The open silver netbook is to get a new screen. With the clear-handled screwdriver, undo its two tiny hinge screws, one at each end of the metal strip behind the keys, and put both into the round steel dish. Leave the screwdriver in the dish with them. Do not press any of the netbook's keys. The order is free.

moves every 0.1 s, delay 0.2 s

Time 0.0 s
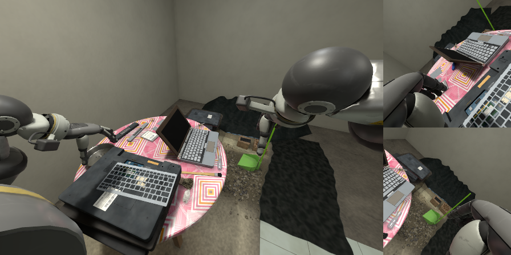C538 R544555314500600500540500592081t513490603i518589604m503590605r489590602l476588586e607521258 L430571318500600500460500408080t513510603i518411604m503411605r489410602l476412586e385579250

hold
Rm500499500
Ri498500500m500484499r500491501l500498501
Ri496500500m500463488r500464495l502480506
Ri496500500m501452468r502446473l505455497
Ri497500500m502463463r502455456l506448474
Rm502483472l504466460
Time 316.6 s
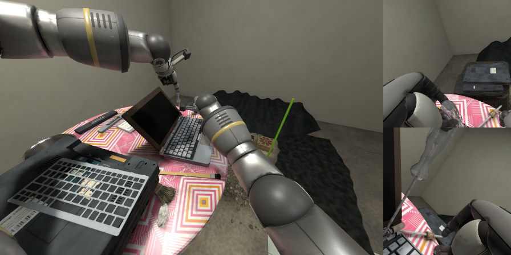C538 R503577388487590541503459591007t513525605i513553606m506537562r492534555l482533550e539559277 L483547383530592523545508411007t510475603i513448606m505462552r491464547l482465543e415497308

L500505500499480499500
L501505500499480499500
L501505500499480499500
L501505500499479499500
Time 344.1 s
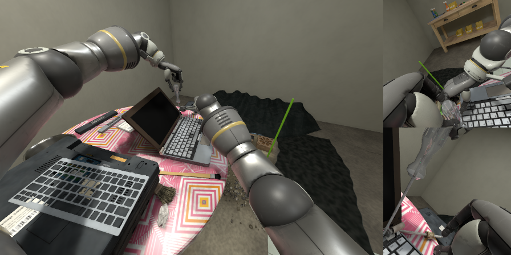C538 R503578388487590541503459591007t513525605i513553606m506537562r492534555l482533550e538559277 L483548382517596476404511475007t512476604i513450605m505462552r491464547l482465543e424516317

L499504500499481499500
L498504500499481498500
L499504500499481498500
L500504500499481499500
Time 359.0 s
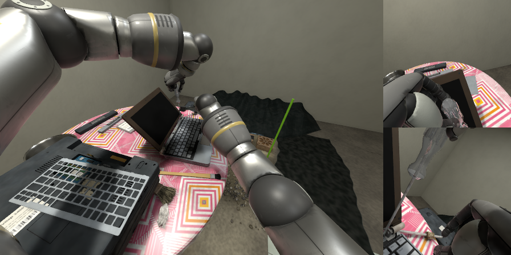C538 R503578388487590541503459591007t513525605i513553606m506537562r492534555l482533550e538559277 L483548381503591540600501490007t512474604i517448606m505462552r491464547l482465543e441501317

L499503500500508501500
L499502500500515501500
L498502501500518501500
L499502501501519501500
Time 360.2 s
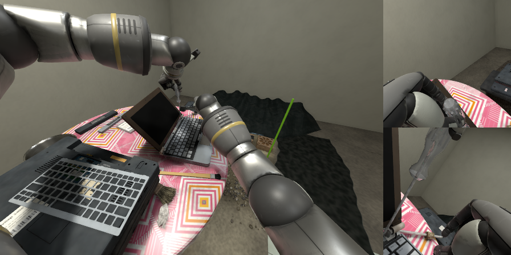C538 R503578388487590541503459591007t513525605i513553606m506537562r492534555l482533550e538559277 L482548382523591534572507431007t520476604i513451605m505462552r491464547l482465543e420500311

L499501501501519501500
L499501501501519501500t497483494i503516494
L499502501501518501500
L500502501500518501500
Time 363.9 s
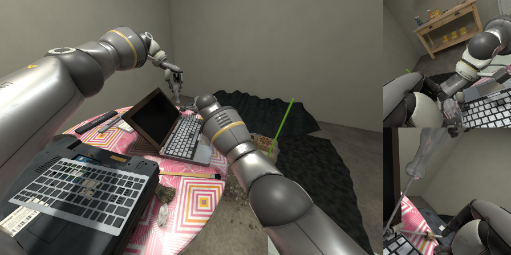C538 R503578388487590541503459591007t513525605i513553606m506537562r492534555l482533550e538559277 L483548382510596474401510498007t514476604i516449606m505462552r491464547l482465543e440517321

L500503501500491499500t504482494
L499503500500484499500
L498503500499482498500
L499504500499481498500
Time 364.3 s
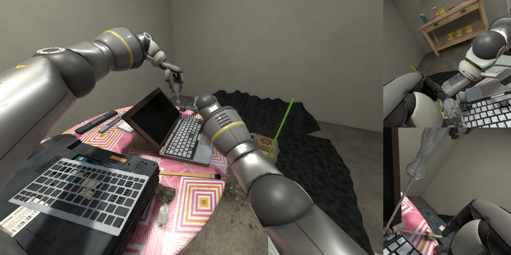C538 R503578388487590541503459591007t513525605i513553606m506537562r492534555l482533550e538559277 L483548382514596476402511485007t516476604i516449605m505462552r491464547l482465543e431517319

L499504501499481499500
L498504500499481499500
L499504500499480498500
L499504500499480498500
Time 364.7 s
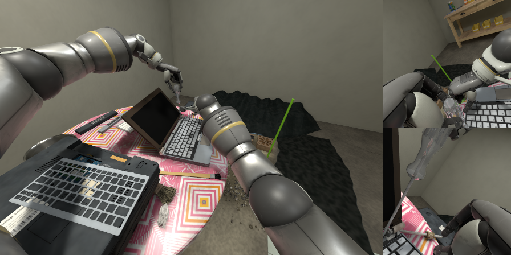C538 R503578388487590541503459591007t513525605i513553606m506537562r492534555l482533550e538559277 L483548382522595480410512459007t516476604i517449605m505462552r491464547l482465543e418516314

L499504500499481499500
L499504500499481499500
L499504500499481498500
L499505500498481498500
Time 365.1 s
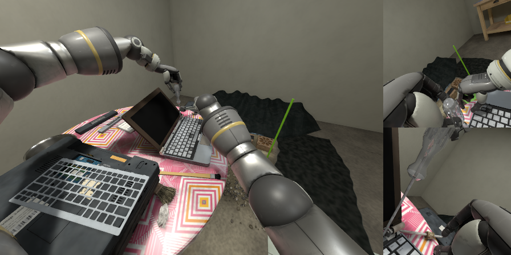C538 R503578388487590541503459591007t513525605i513553606m506537562r492534555l482533550e538559277 L483548382529595486426514434007t515475604i517449606m505462552r491464547l482465543e409514310

L500505500498481499500
L499504499499481499500
L499504499499480499500
L500504500499480499500t506483494i499519492
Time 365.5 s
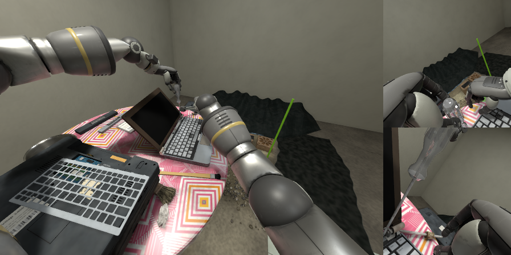C538 R503578388487590541503459591007t513525605i513553606m506537562r492534555l482533550e538559277 L483548382535594494447514416007t513475604i517449606m505462552r491464547l482465543e404510306

L500504500499481498500
L499505499499481498500t508483494i501518493
L500505499499481499500i503516494
L501505499498481499500
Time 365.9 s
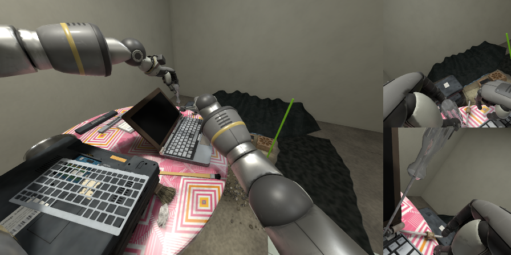C538 R503578388487590541503459591007t513525605i513553606m506537562r492534555l482533550e538559277 L482548382538593503474514405007t513476604i513449605m505462552r491464547l482465543e403505304

L500505500498480499500
L499504500498480499500
L500504500499480499500
L500505500499480499500
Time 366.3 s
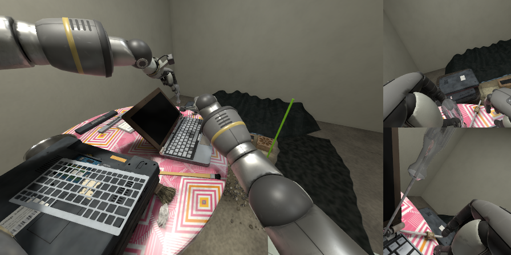C538 R503578388487590541503459591007t513525605i513553606m506537562r492534555l482533550e538559277 L482548382537592512502512401007t514475604i514449605m505462552r491464547l482465543e405501304

L500505499499480499500
L500505499498481499500
L500505500498481499500
L501505500499480499500
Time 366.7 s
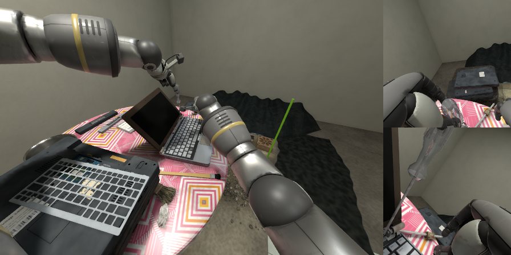C538 R503578388487590541503459591007t513525605i513553606m506537562r492534555l482533550e538559277 L482548382534591521530511405007t514475604i514449605m505462552r491464547l482465543e410498305

L501505499499480499500
L501506499498480498500
L501505500498480498500
L501505500498480499500
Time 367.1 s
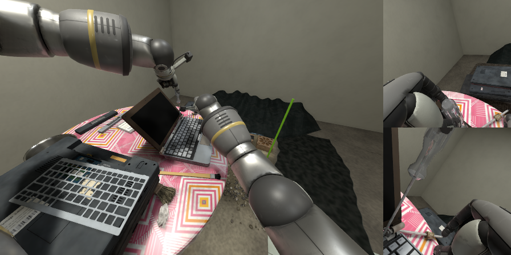C538 R503578388487590541503459591007t513525605i513553606m506537562r492534555l482533550e538559277 L482549382530591529556508418007t514475604i514449605m505462552r491464547l482465543e416496308

L501505500498481499500
L500505500499481499500
L500506500499480499500
L501505500498480499500
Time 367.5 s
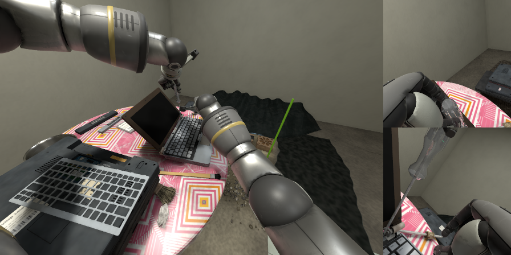C538 R503578388487590541503459591007t513525605i513553606m506537562r492534555l482533550e538559277 L482549382522591536577506436007t514475604i514449605m505462552r491464547l482465543e425494311

L502505500498480499500
L501505500498480499500
L501505500498481499500
L501505500499481499500
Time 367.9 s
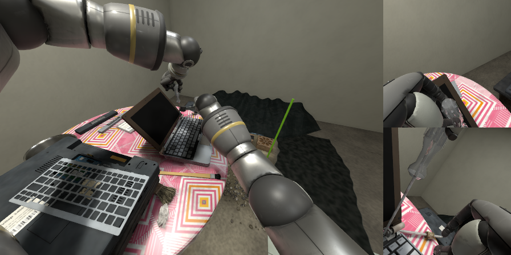C538 R503578388487590541503459591007t513525605i513553606m506537562r492534555l482533550e538559277 L482549382513591539592503461007t514475604i514449605m505462552r491464547l482465543e434493313

L502505500499480498500
L502505500498482498500
L501505500498489499500
hold
